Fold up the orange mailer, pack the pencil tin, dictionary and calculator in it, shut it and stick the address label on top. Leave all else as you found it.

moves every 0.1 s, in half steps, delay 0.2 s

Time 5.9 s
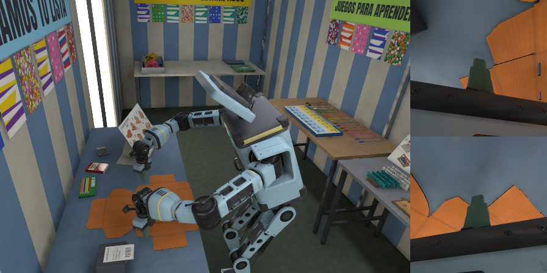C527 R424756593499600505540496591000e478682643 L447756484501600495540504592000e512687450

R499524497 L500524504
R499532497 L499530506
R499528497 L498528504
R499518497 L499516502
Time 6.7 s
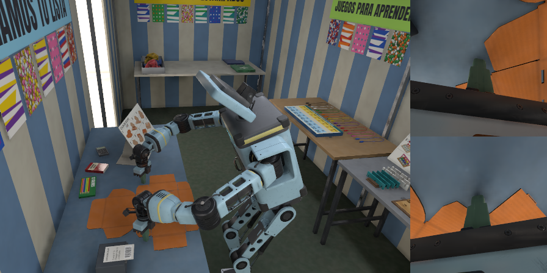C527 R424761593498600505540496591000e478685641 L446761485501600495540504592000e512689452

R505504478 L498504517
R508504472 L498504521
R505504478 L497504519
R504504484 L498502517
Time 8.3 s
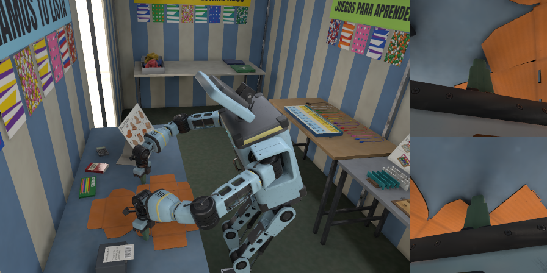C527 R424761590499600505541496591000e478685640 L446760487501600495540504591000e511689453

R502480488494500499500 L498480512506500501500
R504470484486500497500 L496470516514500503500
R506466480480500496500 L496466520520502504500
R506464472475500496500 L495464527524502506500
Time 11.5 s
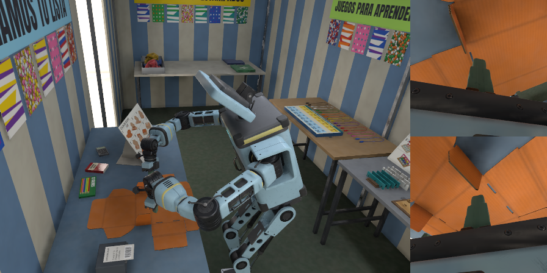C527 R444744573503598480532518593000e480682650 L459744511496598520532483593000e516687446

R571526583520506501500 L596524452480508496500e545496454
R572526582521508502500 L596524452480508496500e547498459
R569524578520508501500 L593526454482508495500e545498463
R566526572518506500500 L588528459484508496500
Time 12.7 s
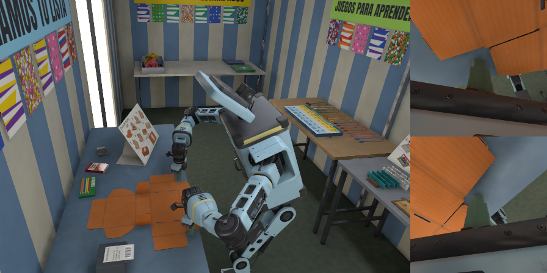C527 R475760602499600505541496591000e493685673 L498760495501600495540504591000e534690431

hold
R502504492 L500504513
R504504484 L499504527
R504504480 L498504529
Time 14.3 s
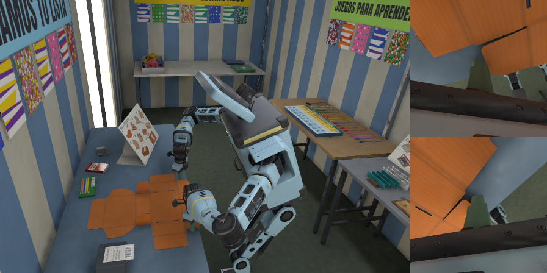C527 R476759601499600506541495591000e492685671 L499759498501600495540505591000e532691433

R501502485 L494500515
R501492485498500499500 L497492514502500501500
R503480486494500499500 L497480514508502502500
R505470482485500499500 L495468518516502504500
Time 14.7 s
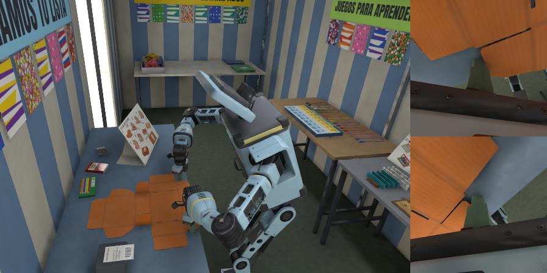C527 R476761600499600506541495591000e492686670 L499760499501600494540505592000e531692434

R505466478477498497500 L495464522522500505500
R506464472473498495500 L496464529525500504500
R508464464474500493500 L494466537525502504500
R509470453480500496500 L491472547522502505500
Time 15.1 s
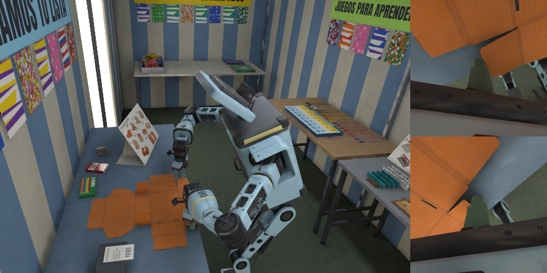C527 R477755598500600496541503591000e494684673 L498754501499600504540497592000e534689432

R511478442484500496500 L489480558516500504500
R512492436488500496500 L487492563512500502500
R513500434489500499500 L486500565511500501500e463514530
R514516435487500500500 L487516566514500503500
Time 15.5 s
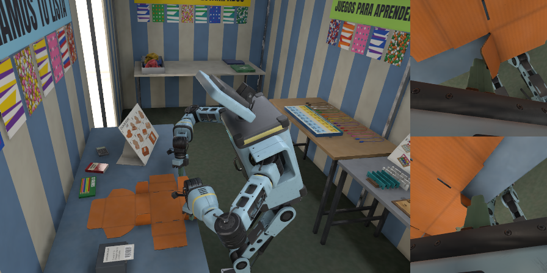C527 R479748587504598482541515590000e492684672 L496748512496598518541485590000e531690433

R512532439483500498500e490526472 L488532561516500504500
R510550451484500496500 L490550549514500503500
R506558467490500497500 L493558535511500501500
R504544484494500499500 L498544517506500501500
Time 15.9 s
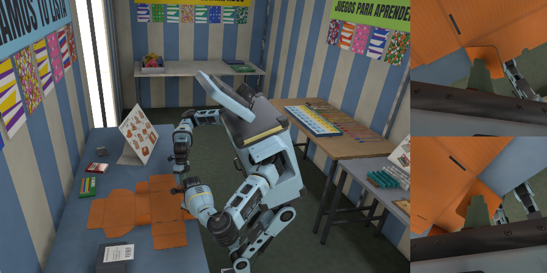C527 R482755574505596472541523588000e490690665 L493754525495596528541477588000e527696439

R501512494 L500514504
R501472494499494502500 L500472504501494498500
R501434489498486504500 L500432509502486496500
R499404481497480505500 L497404519505482496500e475464500
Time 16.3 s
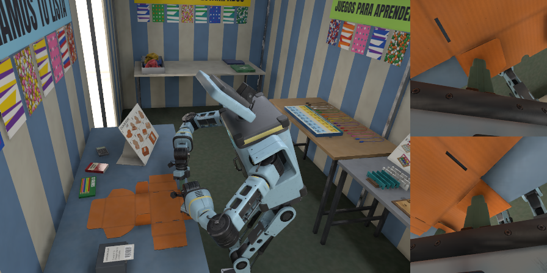C527 R482757572506595470540525588000e490692664 L493757527494595530539475588000e527698441

R503404477495480504500 L498404524506480494500
R502440483496486503500 L498440517503486495500
R501480494499494502500 L499480506
hold
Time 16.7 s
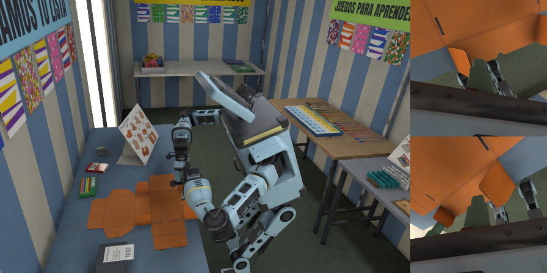C527 R482740568506595468527529592000e486685662 L493739531493595532527471592000e523692441

hold
hold
hold
hold
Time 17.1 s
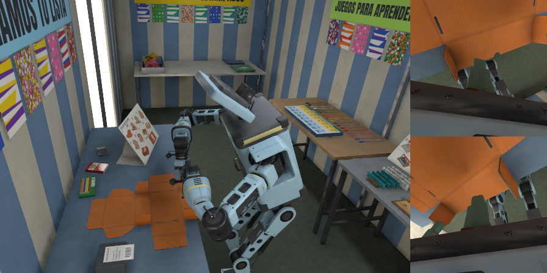C527 R483739568506595468527529592000e486685662 L493739531494595532527471592000e522692442

hold
R512500504505492503500 L483504502494522503540
R521498507512482507500 L465510506488542505540
R526498507516478508500e483482473 L457512509486550504540
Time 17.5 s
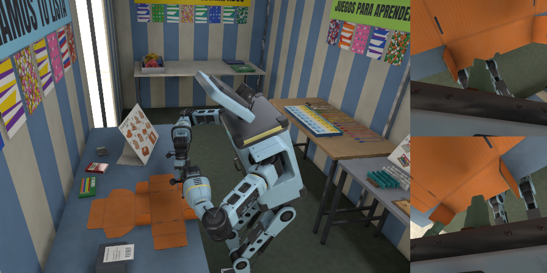C527 R483739568506595470525528593000e486684662 L492739531495595530533473591006e521692443

R528500508519478508500 L458510507484550505540
R527498510517478507500 L460510506484550505540
R527500512516478508500 L460510506486550506537
R526504519516478508500 L458512507486550506500
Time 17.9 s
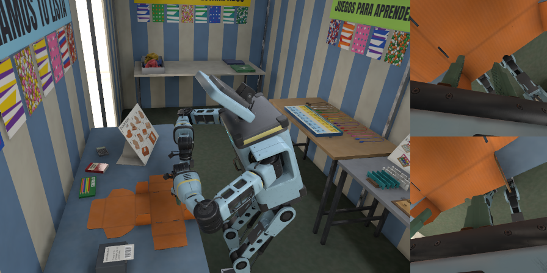C527 R489739570505598483508517598000e482681656 L483742533501598520565484575064e512689451

R526510523516478508500 L456512506486550506500
R523514533513480509500 L456512506486550506500
R521520541510482507500 L458514507486550506500e472482544
R517524545508484506500 L460532506486546506500e477490542
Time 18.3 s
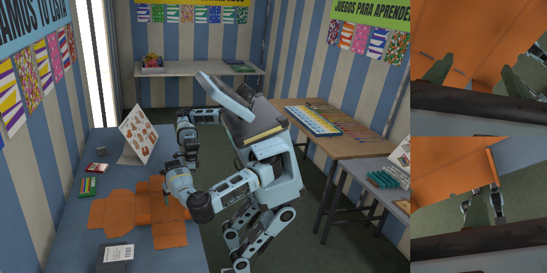C527 R495741575499600494491506599000e481680654 L473744535503600509588493547086e506686461

R511528542506486506500 L463550505487540507500
R505532530504490505500 L478566502494526503500
R499534515 L493568501
R494534503502498501500 L500556500
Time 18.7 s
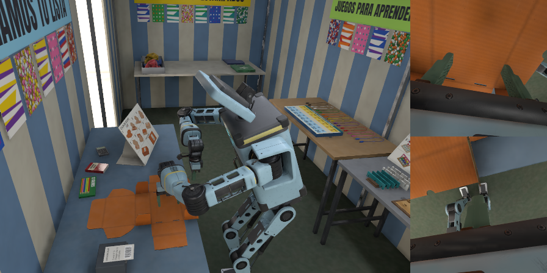C527 R497747583495600498481501598000e484682659 L466754536501600500598499520086e502687469

R494530499 L502536501
R496518498 L502522501
R496508500 L503522499
hold
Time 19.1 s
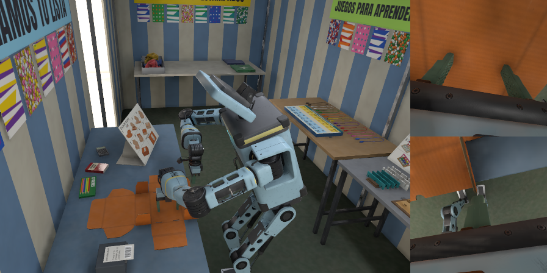C527 R497753583495600499480500598000e485685659 L466760536500600500598500520085e503691470

hold
hold
hold
R496498500
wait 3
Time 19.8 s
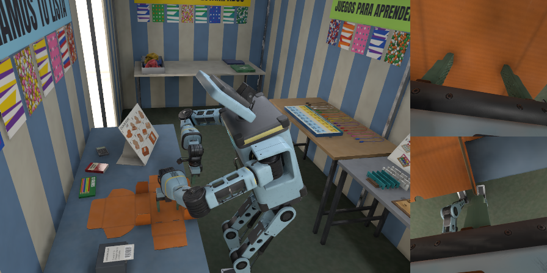C527 R496753583495600499480500598000e485685659 L466760536500600500598500520085e503691470

R488500498 L502526501
R480498499 L503530499
R476484498
R474470497499500497500
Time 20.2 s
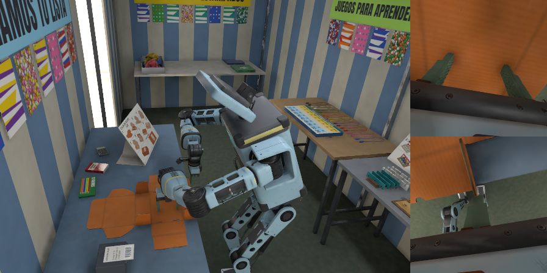C527 R494753583495600499480500598000e485684659 L466760536500600500598500520085e503691470

R467464494499500497500
R461468493502502496500
R456472493502502496500
R453478491500500496500
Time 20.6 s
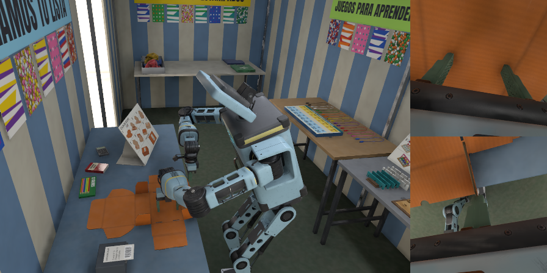C527 R490746583498600500480500598000e484680659 L466760536500600500598500520086e503691470

R445482489500500496500
R437484487500500496500
R430492483501500494500
R426502481502500492500e485490469
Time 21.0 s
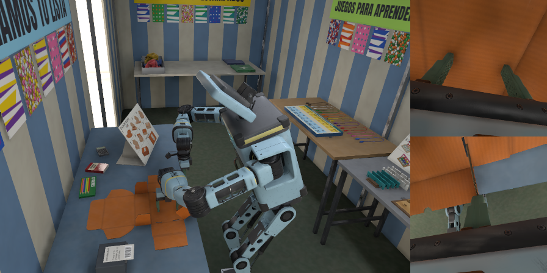C527 R480741581503600500480500598000e482677657 L466760536500600500598500521086e503691470

R429512480502500492500
R437520482501500494500
R453522486500500496500
R462518491
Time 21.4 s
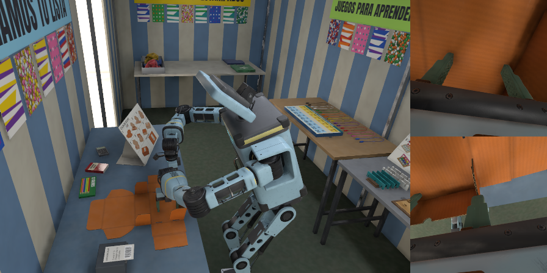C527 R468741577508600501480500598000e480675652 L466760536500600500598500521086e503691470

R447496492498500512500
R428476491495500527500
R407472487495500527500
R396484483496500516500
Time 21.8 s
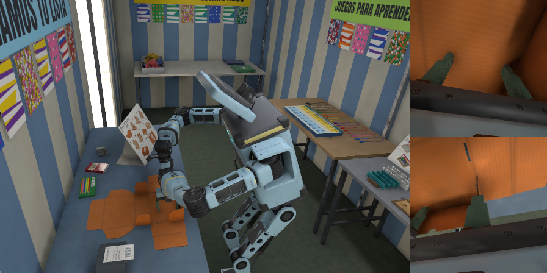C527 R456741575501600500480500598000e478675648 L466760536500600500598500521086e503691470

R390498477499500506500
R389504475
R391506475498500504500
R392512476498500508500
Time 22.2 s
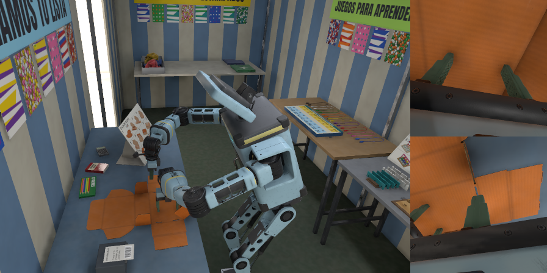C527 R434739571494600499480500598000e475674638 L466760536500600500598500521086e503691470

R404530480497500514500
R424546484497500519500
R461560493498500508500
R493562496500500496500
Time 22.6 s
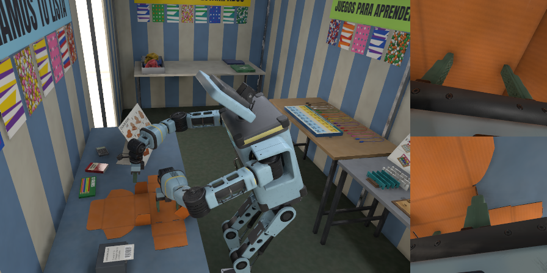C527 R416742568487599497480500598000e474676627 L466760536500600500598500521086e503691470

R505544498501500494500
hold
hold
hold
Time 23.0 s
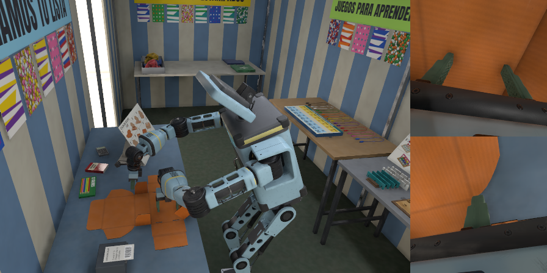C527 R414752567488599497480500598000e475682620 L466760536500600500598500521086e503691470

hold
hold
R497506501
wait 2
R496502498
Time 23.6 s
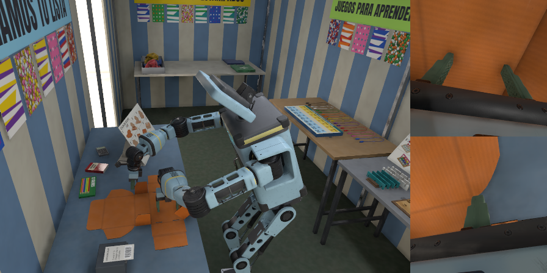C527 R414752567487599497480500598000e475682620 L466760536500600500598500521086e503691470

hold
hold
R501504498501498494500
R506500497504496488500
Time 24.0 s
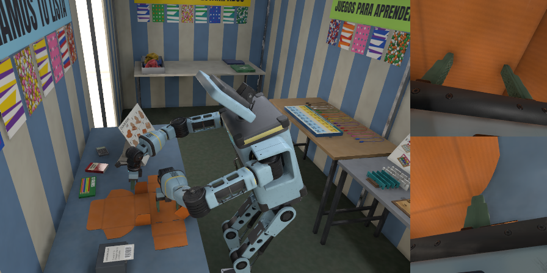C527 R414752567487599497480500598000e475682620 L466760536500600500598500521086e503691470

R513488498502498492500
R519474503500500500500
R527468510499500502500
R533470511499500502500
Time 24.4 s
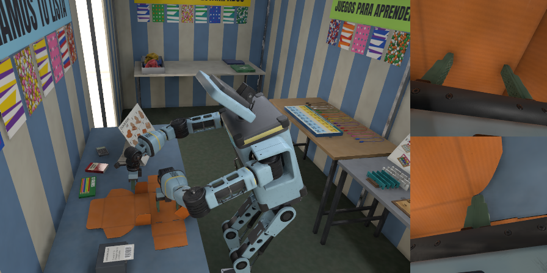C527 R415750566492600498479500598000e475680621 L466760536500600500598500521086e503691470

R536478510500500504500 L504530497498500499500
R540484510500500504500
R551488511500500504500
R559490513499500506500
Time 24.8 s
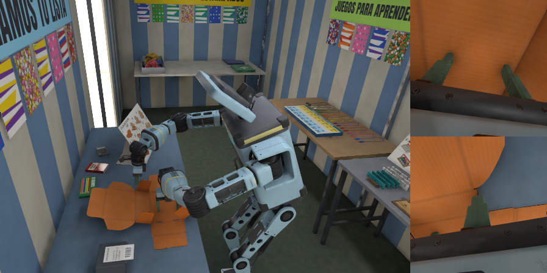C527 R421743568486599497479500598000e475676632 L466760536500600500598500519086e503691470

R568498514498500508500e509488559
R572506514498500508500
R569518514499500506500
R561528512499500506500
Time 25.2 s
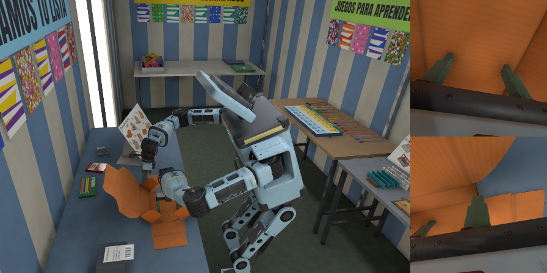C527 R433739570478598495479500598000e476674644 L466760536500600500598500519086e503691470

R547536509499500506500
R531540505498500504500
R514532503
hold
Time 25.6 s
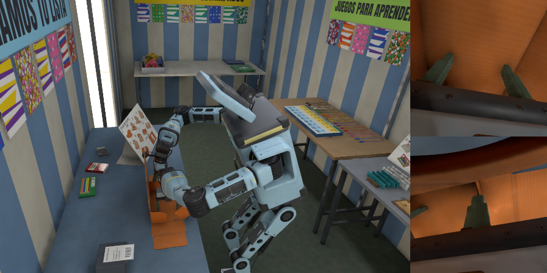C527 R444742572471596494479500598000e478676649 L466760536500600500598500519086e503691470

hold
R510532503 L511494492
R506532501 L523460487499498502500e503474470
R505532503 L539434478499498506500
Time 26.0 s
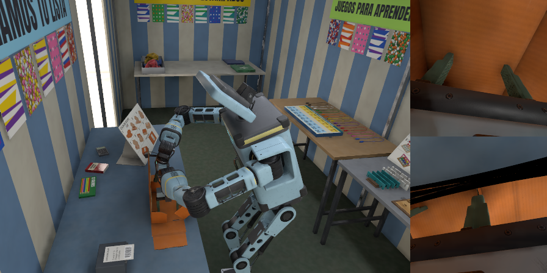C527 R444742572470595493479500598000e478676649 L466760536500600500598500519086e503691469

L555434468498500508500
L564442466498500508500
L564446462499498506500
L551456443
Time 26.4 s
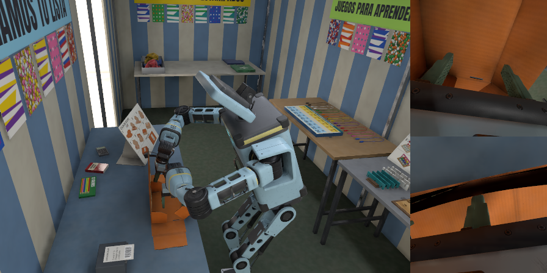C527 R444742572471595493479500598000e478676649 L476748531495600499598505520086e506684458

L533474429499500502500
L509496450
L489512478
L476510494
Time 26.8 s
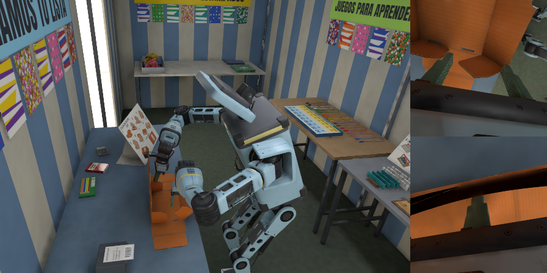C527 R444742572471596493478500598000e478676649 L486740520492600499598509520086e513681447

L469502495
L463500494499500502500e493490505
L459502492
L456506493
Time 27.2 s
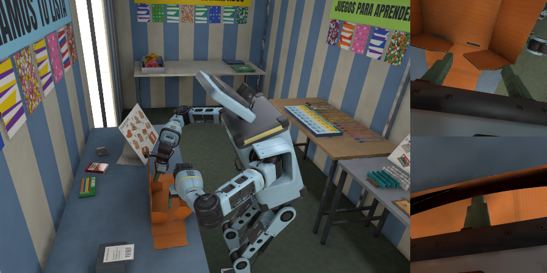C527 R444742572471596493479500598000e478676649 L482741517492600498598508520087e514680446

L455510492
L447526490500498496500
L443542488502498488500
L463538494503500490500
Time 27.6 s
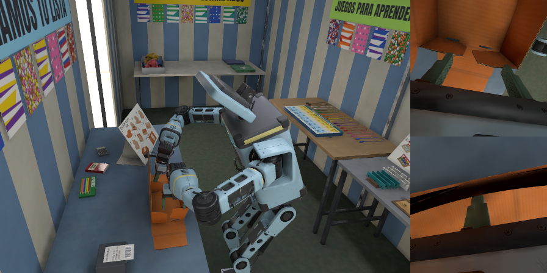C527 R444742572471595493479500598000e478676649 L473740516493600498598508520086e511679449

L485528499
hold
hold
R512496504
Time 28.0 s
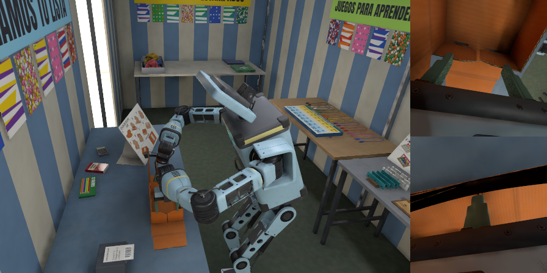C527 R444742572471595493479500598000e478676649 L468742514499600500598500520087e510680451

R516468513501502494500
R504466539501514494500
R499490565501526489500
R498508580500530487500
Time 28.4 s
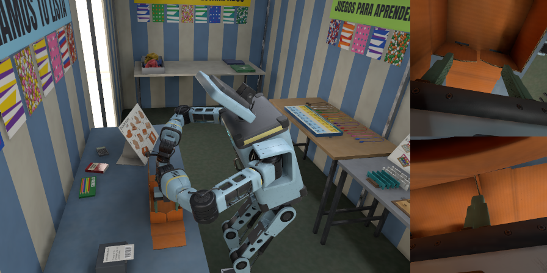C527 R447738574473596494480500598000e479673653 L467742515499600500598501520087e510680451

R497510582501532485500
R497510582501532485500
R498510580500532487500
R498510580500532487500
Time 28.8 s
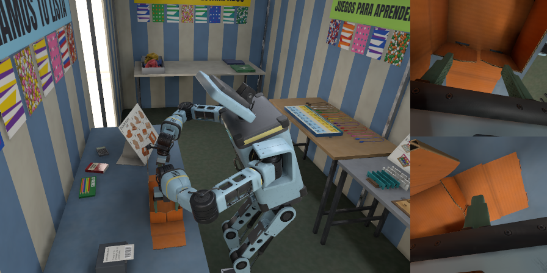C527 R447738589480598499500500600000e483673661 L467742515499600500598501520087e510680451

R498512580503532486500
R498518580503532486500e526494537
R498530576502530488500
R495554561500522491500
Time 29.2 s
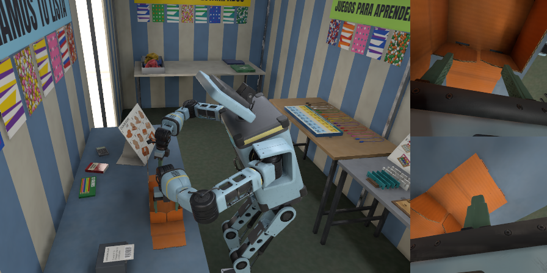C527 R447740609492600504526498596000e491673673 L467742515498600500598501520087e510680451

R496578541501514494500
R496576520
R497562505501502498500
R498546499
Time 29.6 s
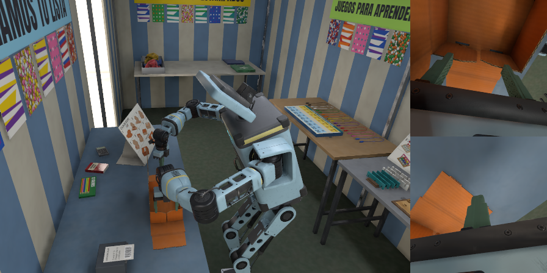C527 R447753620499600505540496591000e494677675 L467742515499600500598501520087e510680451

R498534499500500500500
R497518496
hold
hold
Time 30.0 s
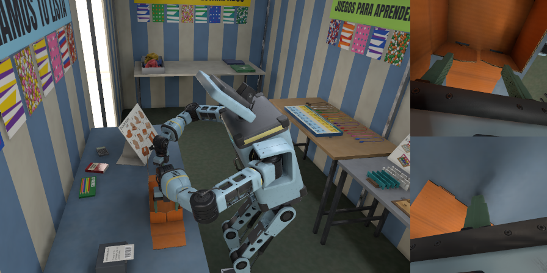C527 R447761621499600505540496591000e493680674 L467742515499600500598501520087e510680451

R499508488
R501506480
R503506474
R502508479
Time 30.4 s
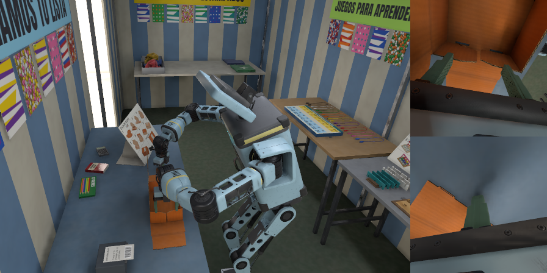C527 R447761620499600506541495591000e493680673 L467742515499600500598501520087e510680451

R501506485
R500504487498500499500
R500496487
R500486487
